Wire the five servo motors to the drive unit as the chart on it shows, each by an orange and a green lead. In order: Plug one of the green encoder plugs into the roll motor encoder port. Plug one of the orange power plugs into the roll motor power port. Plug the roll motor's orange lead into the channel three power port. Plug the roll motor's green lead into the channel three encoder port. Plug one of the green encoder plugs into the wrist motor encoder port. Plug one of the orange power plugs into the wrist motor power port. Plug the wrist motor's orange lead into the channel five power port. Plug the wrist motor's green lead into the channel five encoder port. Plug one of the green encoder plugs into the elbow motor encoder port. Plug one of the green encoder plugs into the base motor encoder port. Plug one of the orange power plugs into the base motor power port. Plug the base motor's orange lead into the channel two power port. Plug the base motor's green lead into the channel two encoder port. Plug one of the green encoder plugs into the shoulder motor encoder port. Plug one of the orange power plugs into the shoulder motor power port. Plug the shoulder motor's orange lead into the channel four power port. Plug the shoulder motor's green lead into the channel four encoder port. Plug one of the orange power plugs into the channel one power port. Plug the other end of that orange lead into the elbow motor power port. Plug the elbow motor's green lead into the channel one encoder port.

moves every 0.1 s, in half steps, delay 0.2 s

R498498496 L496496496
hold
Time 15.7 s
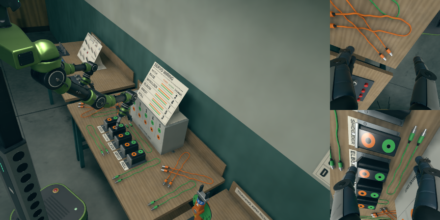C535 R452799616500600500559500581126t500425646i512574647m488574647e415713564 L363788691500600500442500419126t500575645i512426647m488426647e328702637

hold
R498496498
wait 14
R500498496500498500500t500501500i500499500m500499500 L498498500502500498500t500499500i500501500m500501500
R510500497502490500500t500509500i500491500m500491500 L497504518513498493500t500491500i500509500m500509500
R526502496502478500500t500512500i500488500m500488500 L495508542523496488500t500488500i500512500m500512500
R545500487504462498500t500511500i500489500m500489500 L487500565534492480500t500489500i500511500m500511500
R556494476504448498500t500510499i500490499m500490499 L478484579542490477500t500489500i500511500m500511500
R559492458504438498500t500511500i500489500m500489500 L465462572544488477500t500489500i500511500m500511500
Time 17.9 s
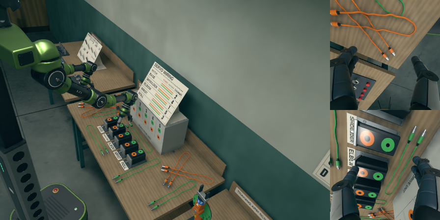C535 R454799616500600501554500584116t500433646i512566647m488566647e416711565 L363789694503600506443506418117t500568646i512434647m488434647e327704636

R558488446504432498500t500511500i500489500m500489500 L454440559544488477500t500489500i500511500m500511500
R551482436502430498500t500512500i500488500m500488500 L442418548546488477500t500489500i500511500m500511500
R545476429502430498500t500511498i500489497m500489497 L435404539550486476500t500489498i500511497m500511497
R539470427500430500500t500511493i500489492m500489492 L427392535556486474500t500489494i500511493m500511493
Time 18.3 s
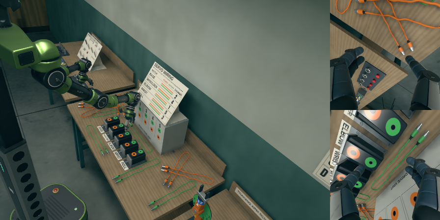C535 R465799611499600503523497597090t500446646i512553647m488553647e417712562 L359784708515594530450533420091t500555646i512447647m488447647e317716629

R536466422498430498500t500512487i500488486m500488486 L422384530558484472500t500488488i500512487m500512487
R534460420496430498500t500512486i500488487m500488487 L420382524558486472500t500488485i500512486m500512486
R532458416496430498500t500511490i500489491m500489491 L424388519556486474500t500489489i500511490m500511490
R530456418496432496500t500511495i500489496m500489496 L437406513548488479500t500489494i500511495m500511495
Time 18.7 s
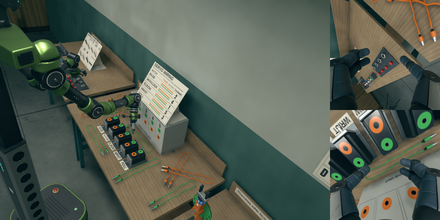C535 R472794599498600504481496598061t500460640i512538640m488538640e413722550 L347767715524577559464563431062t500541640i512462640m488462640e305728617

R526458422496438496500t500501499i500500499m500500499 L451428508535490485500t500499500i500500499m500500499
R521464435496448496500t500511495i500492497m500492497 L470456504523494492500t500490495i500508497m500508497
R516472449496458496500t500503498i500498499m500498499 L486478501t500498499i500501500m500501500
R508482471498474498500t500512495i500491497m500491497 L496492500504500498500t500489495i500509498m500509498
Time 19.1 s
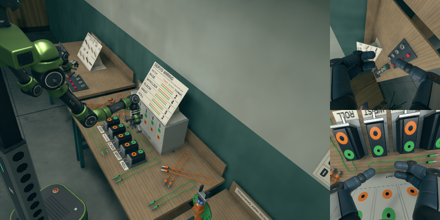C535 R478787585499600502443498582037t500472630i512526631m488526631e406730539 L336749719528554579478584451038t500528630i512473631m488473631e297734606

Rt500499502i500499501m500499501 Lt500500502i500501501m500501501
R500496496t500505499i500496499m500496499 Lt500495499i500504499m500504499
Rt500496503i500502502m500502502 Lt500503502i500499501m500499501
Li500499501m500499501
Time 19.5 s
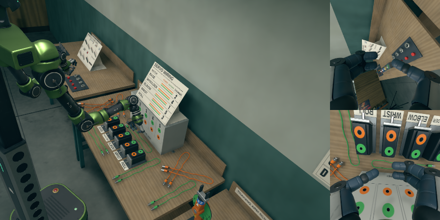C535 R480783578500600500429500570023t500480626i512521629m488521629e403733534 L334746719528550582480587454026t500521627i512478629m488478629e296734605

Lt500503502
L498500498
hold
R496498498
hold
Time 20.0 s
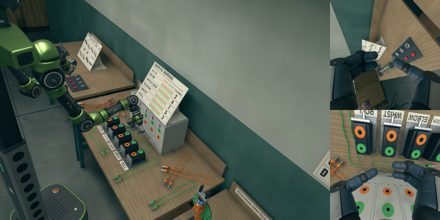C535 R480783578500600500429500570029t500476629i512522631m488522631e403733534 L334746719528549582480587455030t500524630i512478630m488478630e296734605

hold
hold
B501499500
B505492500
R500500498 B513479500
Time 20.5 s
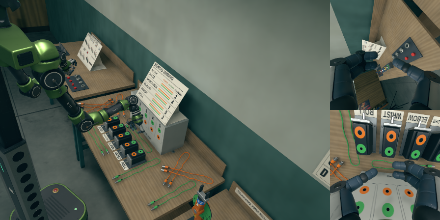C535 R480783578500600500429500570029t500476629i512522631m488522631e402733533 L334747719528550582480587454030t500524630i512478630m488478630e296734604

B520467500
B525460500
B525460499
B521467499
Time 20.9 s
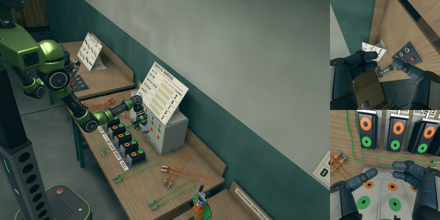C535 R491783578500600500429500570029t500476629i512522631m488522631e412733533 L345747718528549582481587454030t500524630i512478630m488478630e306734604

B512480500
hold
hold
hold
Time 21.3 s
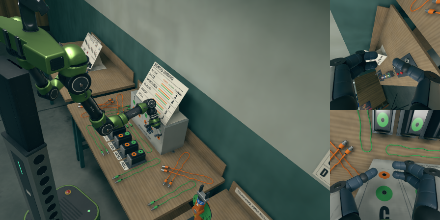C535 R509785576499600500429499570029t500476629i512522631m488522631e429733531 L364747717528550582479587455030t500524630i512478630m488478630e323734603

hold
hold
hold
hold
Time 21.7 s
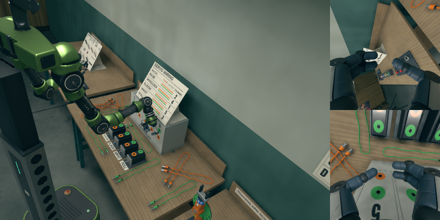C535 R504782576501600500429500570029t500476629i512522631m488522631e428733531 L358747717528549582481587454030t500524630i512478630m488478630e322734602

L496496496
hold
hold
hold
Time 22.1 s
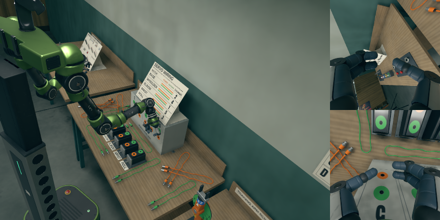C535 R507784576500600500429500570029t500476629i512522631m488522631e429733531 L362746717528550582480587455030t500524630i512478630m488478630e323734603

hold
R504520498
R504542498
R502566496
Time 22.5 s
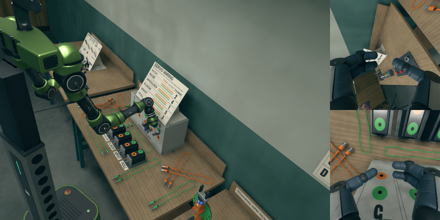C535 R506783576500600500429500570029t500476629i512522631m488522631e429733532 L360747717528550582480587454030t500524630i512478630m488478630e322734603

R502584498
R502596498
R504600498
R504600498
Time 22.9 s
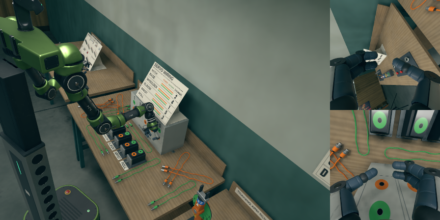C535 R507795576500600500429500570029t500476629i512522631m488522631e429733532 L361746717528549582480587455030t500524630i512478630m488478630e322734603

R504596498
R502582498
R502562498
R500536498
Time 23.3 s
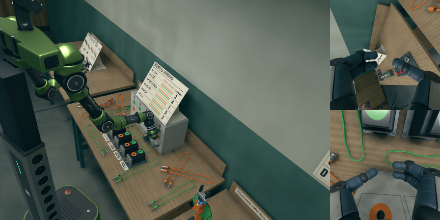C535 R508813576499600500429500570029t500476629i512522631m488522631e432731534 L361747717528550582480587454030t500524630i512478630m488478630e322734603

hold
hold
hold
R498498498
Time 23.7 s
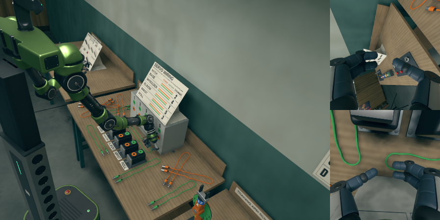C535 R508819576500600500429500570029t500476629i512522631m488522631e435729537 L361746717528550582480587454030t500524630i512478630m488478630e322734603

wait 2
R498512502 L498498498
R498526506
R497536510
R499540510
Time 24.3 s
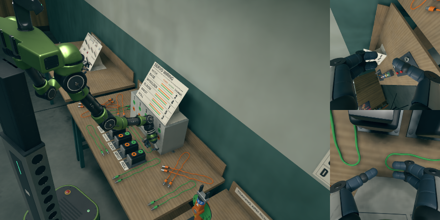C535 R508821576500600500429500570029t500476629i512522631m488522631e435729537 L361746717528549582480587455030t500524630i512478630m488478630e322734603

R500540506
R498538502
R496524498
R496510498
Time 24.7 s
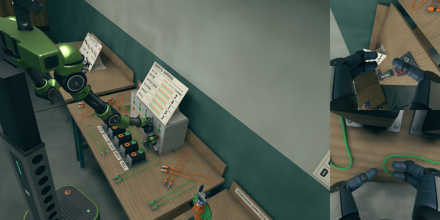C535 R508828578500600500429500570029t500476629i512522631m488522631e441724542 L361746717528550582480587454030t500524630i512478630m488478630e322734603

hold
hold
hold
hold
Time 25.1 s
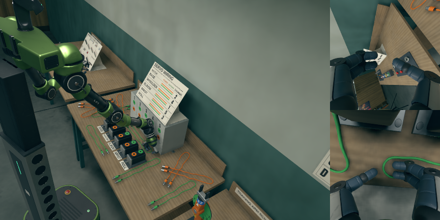C535 R508830578500600500429500570029t500476629i512522631m488522631e444721545 L360746717528549582480587455030t500524630i512478630m488478630e322734603

Rt500504501i500495500m500495500
hold
Rt500505500i500495500m500495500
Rt500505500i500495500m500495500
Rt500505500i500495500m500495500
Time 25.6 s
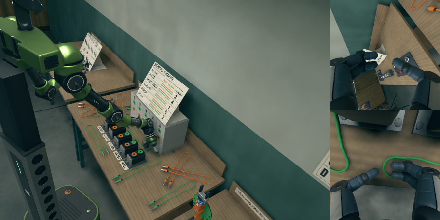C535 R508830578500600500429500570022t500479629i512519631m488519631e444721545 L360746717528550582480587454030t500524630i512478630m488478630e322734603

Rt500505500i500495500m500495500
Rt500504501i500495500m500495500
Rt500504501i500495500m500495500
Rt500504501i500495500m500495500
